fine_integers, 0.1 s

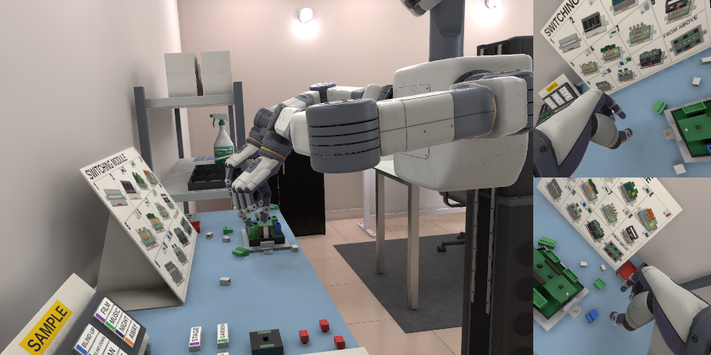R 513 -289 110, 0 0 -100, 97 24 0, 28, tips 15 17 124, 15 77 126, 6 43 74, -10 40 66, -21 39 59. L 499 14 108, -11 -2 -99, -96 -24 11, 11, tips 15 -28 124, 15 -65 125, 7 -44 74, -10 -40 66, -21 -39 59. Base. Camera 560 860 351, -11 -98 -18, -99 12 -6
51284,-28908,11045,19375,24719,-14,2771,1483,1720,12442,1481,7658,12552,628,4324,7423,-991,3988,6590,-2116,3940,5934,49922,1418,10783,24098,-18755,-1070,1145,1506,-2788,12441,1541,-6485,12523,651,-4381,7386,-984,-4027,6578,-2129,-3916,5944,0,0,0

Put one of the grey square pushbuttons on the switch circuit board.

51586,-29684,9945,19153,24822,-25,2803,1489,1730,12443,1482,7633,12550,627,4330,7439,-994,3993,6606,-2089,3942,5934,51919,3469,10093,26468,-16039,-2354,1152,1504,-2794,12441,1521,-6526,12528,647,-4374,7388,-988,-4027,6579,-2059,-3922,5954,-4,-8,-1
